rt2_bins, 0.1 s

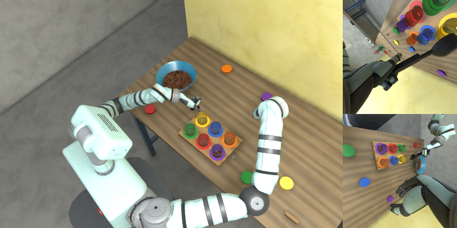R 617 -215 328, 61 -20 -77, -23 88 -41, 26, tips 13 20 104, 17 59 105, 4 59 105. L 547 86 246, 97 -8 -22, 14 96 26, 0, tips 55 -81 66, 19 -34 51, 4 -36 46. Base. Camera 58 -500 1292, 26 49 -83, 76 -63 -13

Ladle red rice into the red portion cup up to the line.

0 128 128 128 128 128 128 173 128 128 128 128 128 128 128 128 128 135 154 128 123 130 138 255 128 128 128 128 128 128 128 128 128 128 128 128
